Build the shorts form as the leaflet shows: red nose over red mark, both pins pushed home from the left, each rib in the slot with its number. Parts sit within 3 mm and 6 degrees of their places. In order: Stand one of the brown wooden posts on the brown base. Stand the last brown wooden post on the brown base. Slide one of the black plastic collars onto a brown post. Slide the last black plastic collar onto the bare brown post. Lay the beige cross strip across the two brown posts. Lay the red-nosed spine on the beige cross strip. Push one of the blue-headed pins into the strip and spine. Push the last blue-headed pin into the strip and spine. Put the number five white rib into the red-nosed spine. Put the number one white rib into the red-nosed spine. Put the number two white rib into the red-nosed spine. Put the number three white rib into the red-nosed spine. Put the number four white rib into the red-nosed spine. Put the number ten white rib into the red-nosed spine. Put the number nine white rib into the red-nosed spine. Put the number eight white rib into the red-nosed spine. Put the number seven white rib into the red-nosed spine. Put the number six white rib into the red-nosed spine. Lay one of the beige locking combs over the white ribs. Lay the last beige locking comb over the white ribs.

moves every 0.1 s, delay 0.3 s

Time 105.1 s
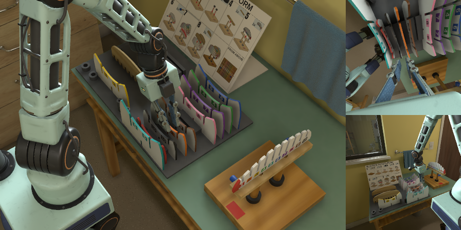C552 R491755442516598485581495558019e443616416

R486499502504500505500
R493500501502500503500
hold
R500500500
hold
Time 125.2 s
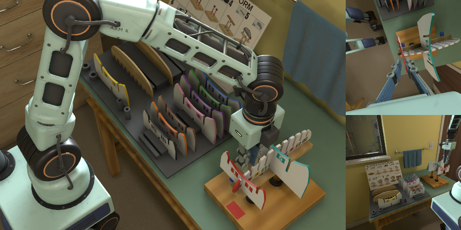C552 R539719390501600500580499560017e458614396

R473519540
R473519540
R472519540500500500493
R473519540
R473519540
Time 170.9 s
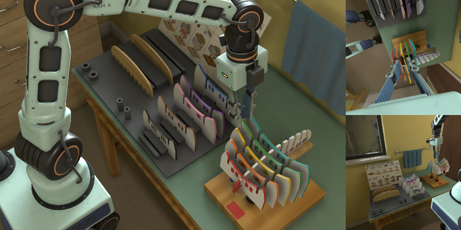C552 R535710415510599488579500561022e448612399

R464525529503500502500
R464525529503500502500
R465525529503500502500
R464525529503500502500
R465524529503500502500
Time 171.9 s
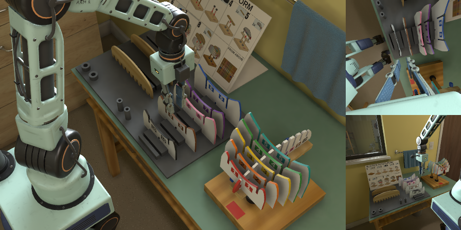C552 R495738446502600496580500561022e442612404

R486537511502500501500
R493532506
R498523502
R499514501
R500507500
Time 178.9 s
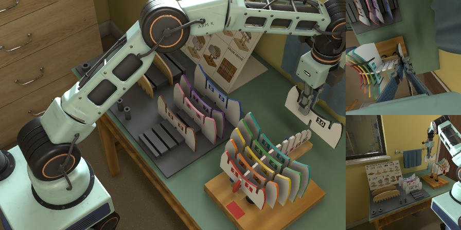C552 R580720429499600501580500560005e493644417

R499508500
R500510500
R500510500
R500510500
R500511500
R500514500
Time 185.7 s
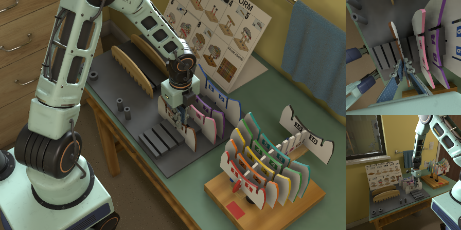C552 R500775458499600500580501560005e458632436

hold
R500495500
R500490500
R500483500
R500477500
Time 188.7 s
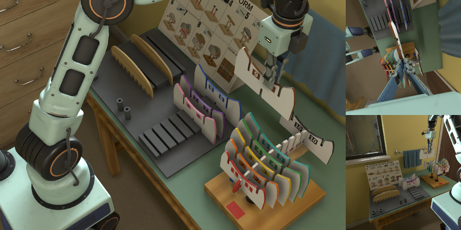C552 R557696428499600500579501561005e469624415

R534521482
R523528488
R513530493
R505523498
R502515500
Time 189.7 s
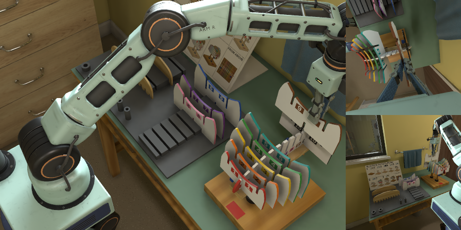C552 R582712416499600501579500561005e494643413

R500509499
R500511500
R500510500
R500511500
R500513500
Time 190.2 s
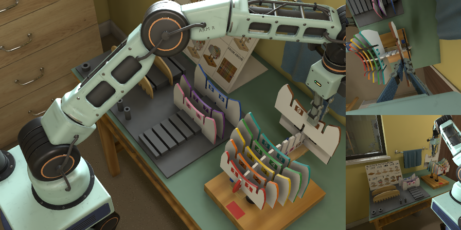C552 R582714416499600501579500561005e494643413

R500518500
R500521500
R500519499
R500514499
R500513500
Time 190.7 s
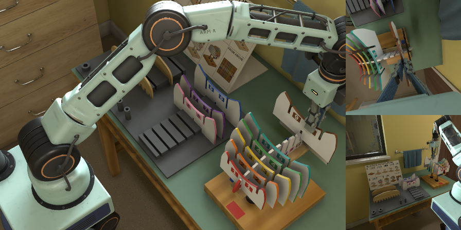C552 R582722416499600501579500561005e495644414

R500514500
R500515500
R500512500
R500507500
hold
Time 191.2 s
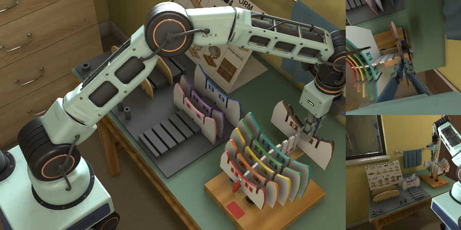C552 R582731416499600501579500561005e495645415

hold
hold
R500500500500500500510
R500500500500500500505
hold
hold
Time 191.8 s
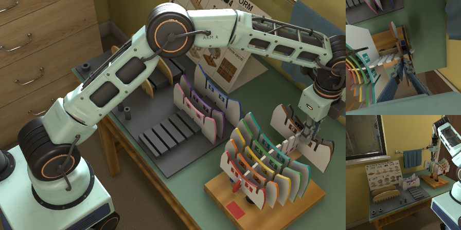C552 R582733416499600501579500561005e496646416

R500497500
R500492500
R500484500
R500475500
R497466503
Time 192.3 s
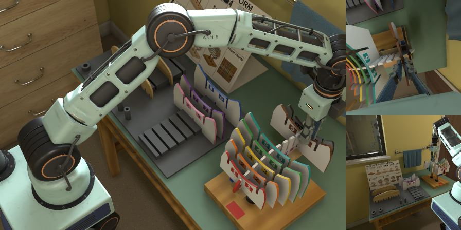C552 R582733416499600501579500561011e496646416

R492461507e489489502
R485467513
R477477519
R471491524500500500504
R466503529
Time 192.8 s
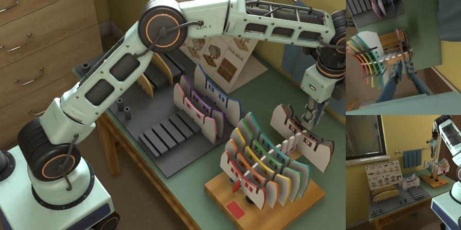C552 R579716418500600501579500561011e493642415

R462513531
R462517532
R463518531
R463518531
R463519531
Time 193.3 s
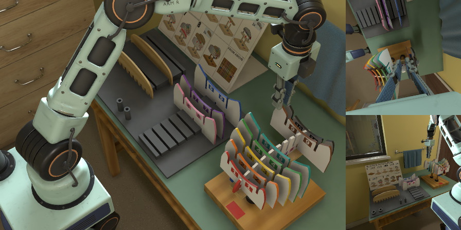C552 R561716432500600501579499561015e477631420

R463519531500500501500
R463519532
R463519532
R463518531
R462518531e480500511
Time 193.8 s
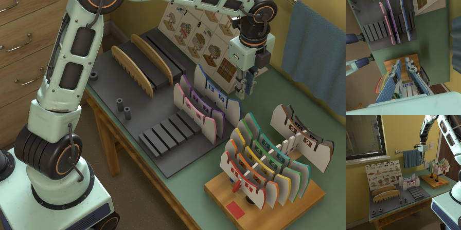C552 R541726449500600500579500561015e463626425

R463520531
R464522531
R467526528
R473533522
R481537516
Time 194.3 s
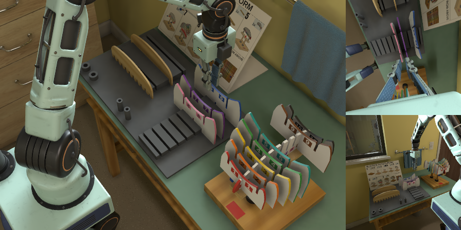C552 R520737465499600500579500561015e452625430

R489534510
R494527505
R498519501
R500511500
hold
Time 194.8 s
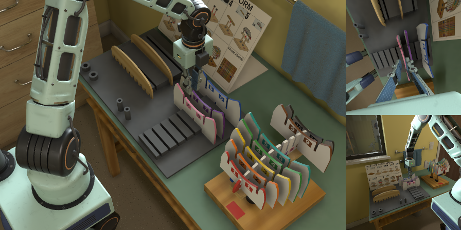C552 R508755475499600500579501561015e449630438

hold
hold
hold
R500504500500501500500
R500510500
R500517501
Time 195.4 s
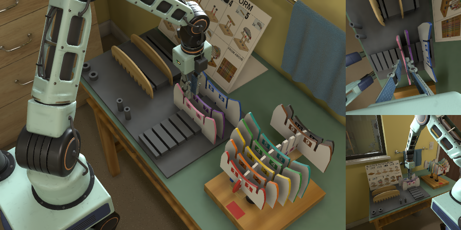C552 R508759475499600500579501561015e451633440

R499522501
R500523500
R500521499
R500517500
R500512500
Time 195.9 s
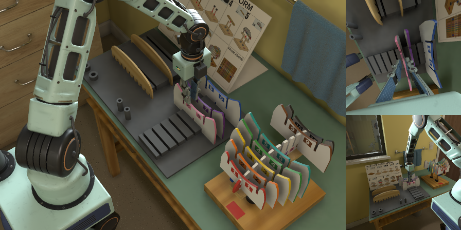C552 R508767475499600500580501560015e453636443

hold
hold
R500500500
R500500500500500500485
hold
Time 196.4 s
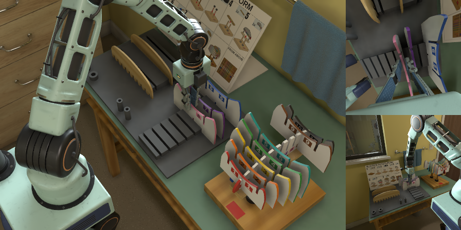C552 R508773475499600500580501560015e455640446

hold
hold
hold
hold
hold
hold
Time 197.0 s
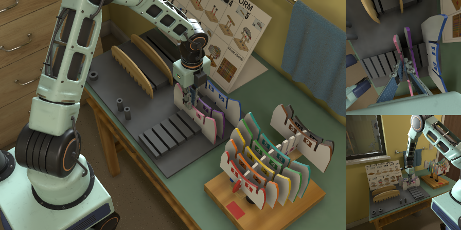C552 R508773475499600500580501560005e455640446

R500495500
R500487500
R500476499
R502467498
R505458495
R509452492
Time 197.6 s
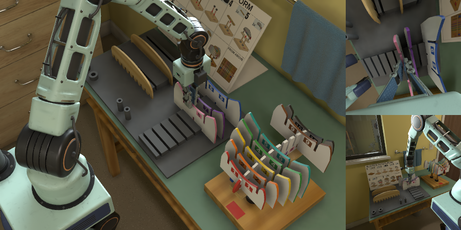C552 R508771475499600500580501560005e455638445

R513450488
R518451484
R523455479
R526460476
R530463473
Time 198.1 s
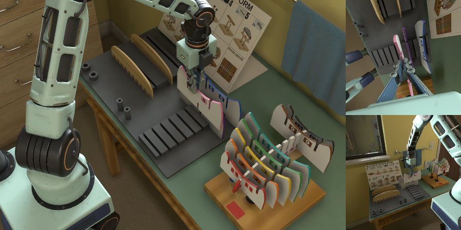C552 R512748471499600501580500560005e450628434

R532466472e510497490
R533469470e511499493
R532470470
R533469470
R534469469
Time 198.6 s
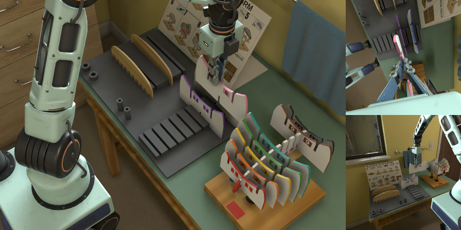C552 R527725458499600501580500560005e453623425

R534469469
R533470470
R533469470
R533470470499499500500
R532476471
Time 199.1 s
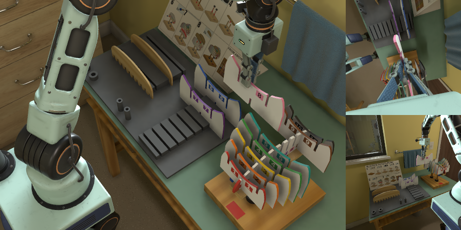C552 R546709442499600501580501560005e462624421

R531484472
R526499477
R521513482
R514525488
R508530493
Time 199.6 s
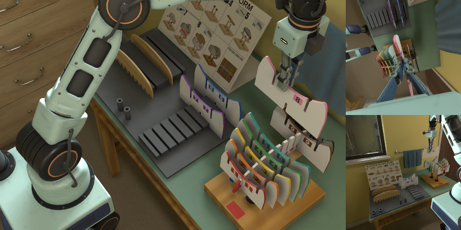C552 R564694426499600500579501561005e477630416

R503524497
R501516500
R499507500
R500502500
hold
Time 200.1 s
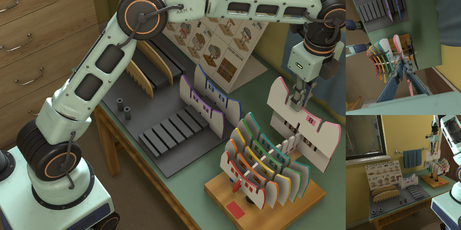C552 R571706420499600500579501561005e484634416

hold
R499504500
R499507500501500499500
R500509500
R500509500
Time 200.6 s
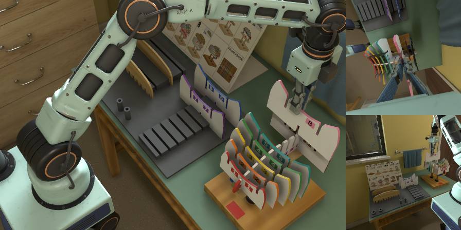C552 R571708420499600500579501561005e484634416

R500510500
R500511501
R500514500
R500519500e502505506
R500521500
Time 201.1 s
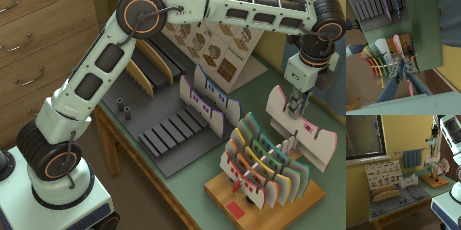C552 R571713420500600501579500561005e483634416

R500520500
R500515500
R500511500
R500512500
R500514500
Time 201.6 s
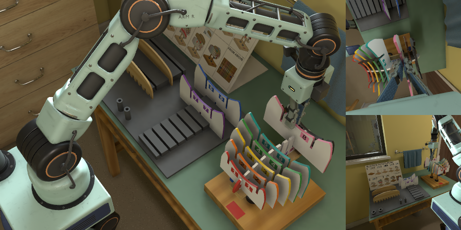C552 R571724420500600501579500561005e484636419

R500514500
R500511500
R500506500
hold
hold
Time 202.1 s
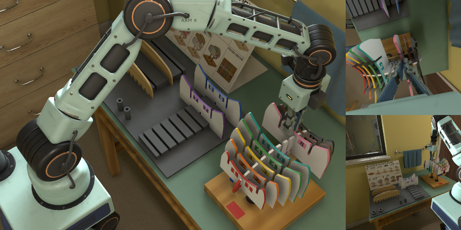C552 R571731420500600501579500561005e486638420

R500500500500500500510
R500500500500500500504
hold
hold
R500497500
R500492500
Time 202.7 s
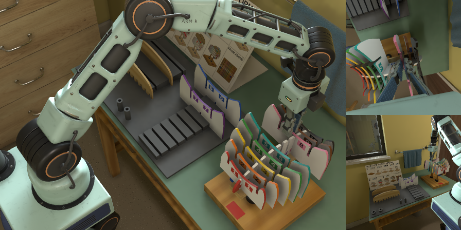C552 R571732420500600501579500561010e486638420

R500484500
R499475501
R496470505
R491469510
R485475517
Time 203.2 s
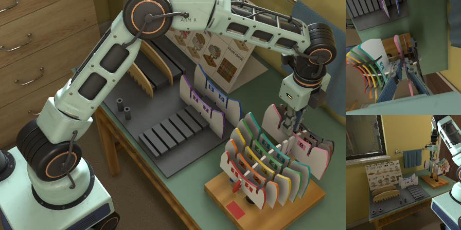C552 R571728420500600501579500561010e485637419

R478486524
R473499531500500501512
R469508535
R467513536
R466514538e475494514
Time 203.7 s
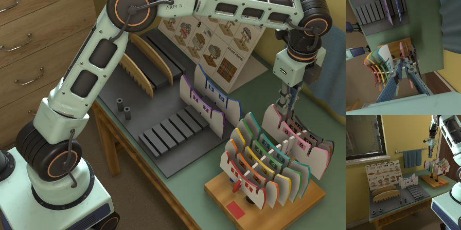C552 R564714427500600501579499561010e477631419

R467514537
R468515537
R467514537
R466514538
R467515537
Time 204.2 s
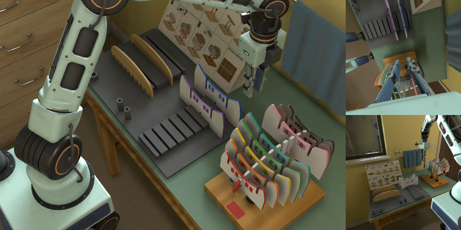C552 R546721447500600501579500561022e464627425

R468516537
R469520535
R471526533500501500500
R475533528
R481540522
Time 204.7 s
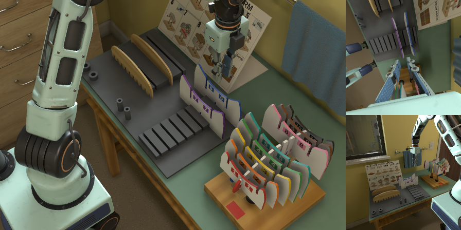C552 R527729467499600500579500561022e454627431

R487540514
R493536508
R497527504
R499519501
R499510500
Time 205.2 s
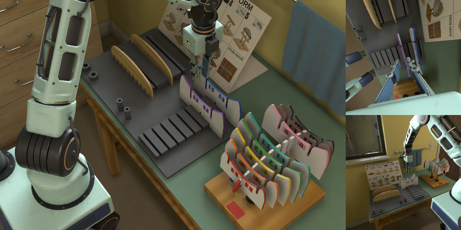C552 R515748480499600500580501560022e451633440

R500504500
hold
hold
R500504500
R500510499
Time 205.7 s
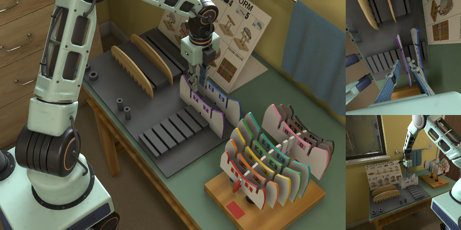C552 R514757481499600500580501560022e453636444

R500518499
R500523500500499500500e505512510
R500524500e505513511
R500522501500500500500
R500517500
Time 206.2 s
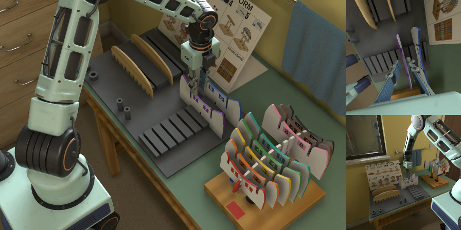C552 R514762481499600500580501560022e454638445

R500512500
R500506500
hold
hold
R500500500500500500478
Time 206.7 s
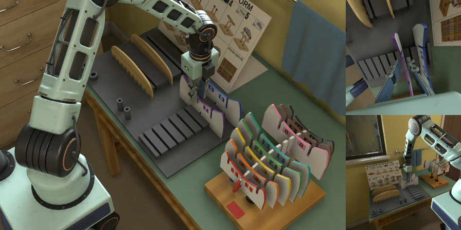C552 R514772481499600500580501560022e457644449

hold
hold
hold
hold
hold
